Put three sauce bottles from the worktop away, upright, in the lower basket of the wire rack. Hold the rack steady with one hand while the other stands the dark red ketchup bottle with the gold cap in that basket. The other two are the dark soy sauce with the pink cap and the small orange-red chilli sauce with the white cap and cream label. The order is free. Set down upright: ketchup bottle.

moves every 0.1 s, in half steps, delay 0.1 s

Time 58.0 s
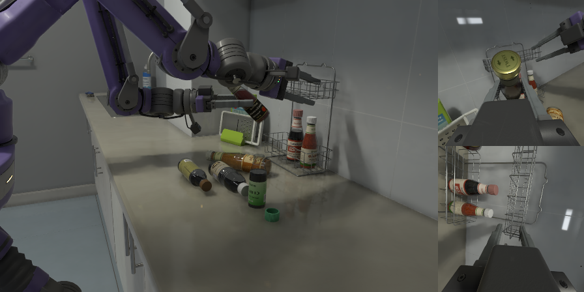C515 R555523454580528554523404515037e431448382 L523532483600494493494513401045e422454469

L552522518502488505500
L550526517500486513500
L546532515497486519500
L536534509496488521500
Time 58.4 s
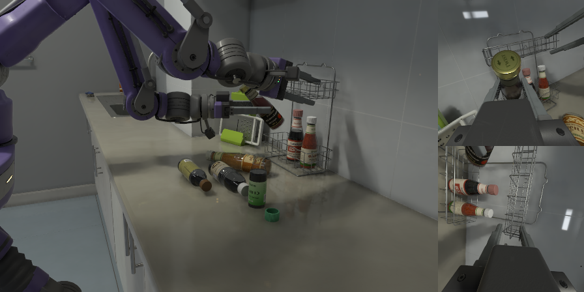C515 R555523454580528554523404515037e431448382 L535538487600501502502513401045e427458468

L526534507494490520500
L518526505495492518500
L512518504496494516500
L508512502496494512500
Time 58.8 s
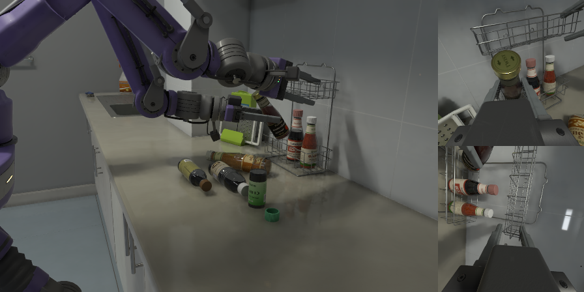C515 R555523454580528554523404515037e431448382 L540544488598515509507511401045e427458465

L505510503497494510500
L506510501497496510500
L506510501496496507500
L504508500496496507500
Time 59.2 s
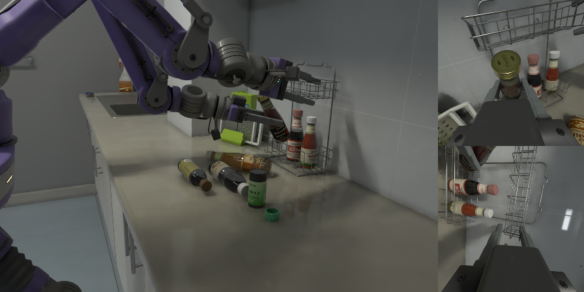C515 R555523454580528554523404515037e431448382 L542547489597523512510509401045e427457464

L504506502498496508500
L504506502498496508500
L504506500496496507500
L504506500495496509500
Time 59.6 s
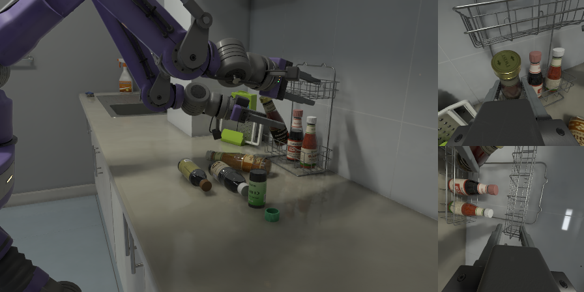C515 R555523454580528554523404515037e431448382 L542549489595529514513508401045e426456463

L504508500497496510500
L504508500497496510500
L506508501496496512500
L506508501494494515500
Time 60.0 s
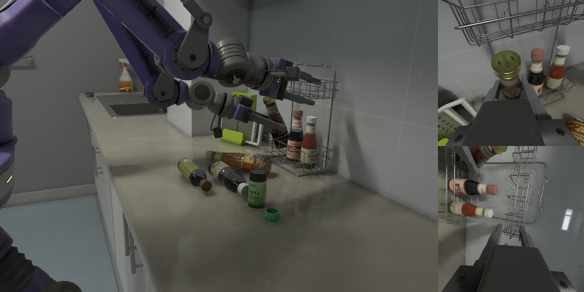C515 R555523454580528554523404515037e431448382 L544551489592536516515506401045e426455462

L506510501493492517500
L506510501493490519500
L508510502490490520500
L508508502490490520500
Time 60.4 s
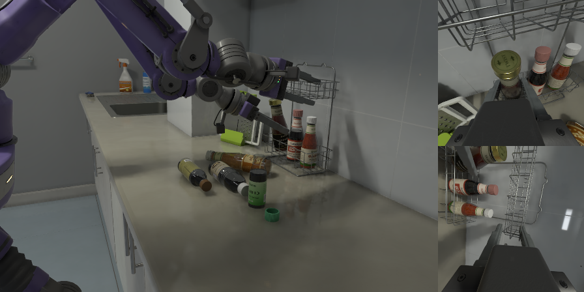C515 R555523454580528554523404515037e431448382 L545553490585549520521504402045e425454461

L506508501493490519500
L504506500493490517500
L504504502493490514500
L502502501494490511500
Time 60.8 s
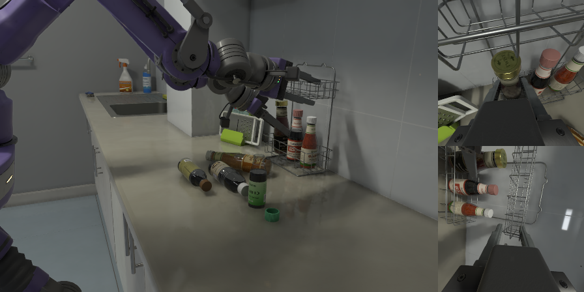C515 R555523454580528554523404515037e431448382 L546555490576562522528501404045e425453459

L502502501496490507500
L503502499498492504500
L500504500499494502500
hold
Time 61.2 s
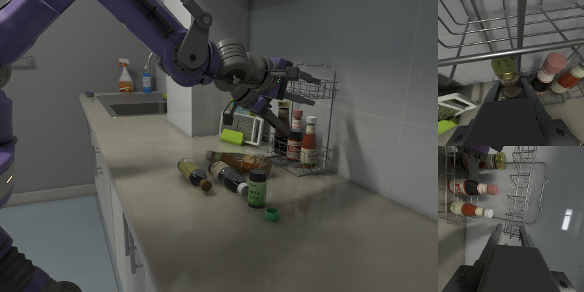C515 R555523454580528554523404515037e431448382 L547556490571566526534500406045e425453459

hold
hold
L500500500499500502511
hold
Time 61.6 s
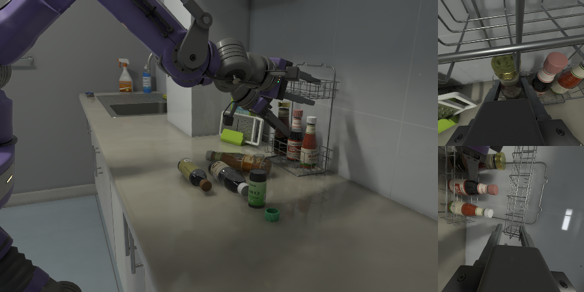C515 R555523454580528554523404515037e431448382 L547556490570566526535500406045e425454458

hold
hold
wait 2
L495492497
R500500500500500500518 L488480494501502498500
